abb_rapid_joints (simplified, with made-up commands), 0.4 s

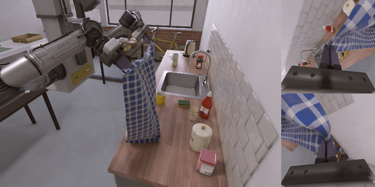R joints 125 58 -91 121 74 -84 -2, 506 -269 1486, 77 -4 -64, 57 -41 71, 2. L joints 125 35 -91 117 74 -89 17, 507 113 1486, 77 3 -64, -57 -42 -71, 2. Torso joints 516. Camera 711 -781 1722, -24 81 -54, 96 28 -1
T_ROB_R: MoveAbsJ [124.8,58.3,-91.4,121.0,74.3,-83.9,-1.8], v10, fine, tool0;
T_ROB_R: g_MoveTo 2.3;
T_ROB_L: MoveAbsJ [124.5,35.3,-91.0,117.1,73.7,-88.7,16.9], v10, fine, tool0;
T_ROB_L: g_MoveTo 2.3;
Set_torso [515.8];

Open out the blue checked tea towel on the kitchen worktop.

T_ROB_R: MoveAbsJ [130.8,59.0,-87.8,119.7,72.4,-82.5,-14.9], v300, fine, tool0;
T_ROB_R: g_MoveTo 2.1;
T_ROB_L: MoveAbsJ [131.7,36.1,-88.9,116.2,70.9,-88.7,3.9], v300, fine, tool0;
Set_torso [516.9];
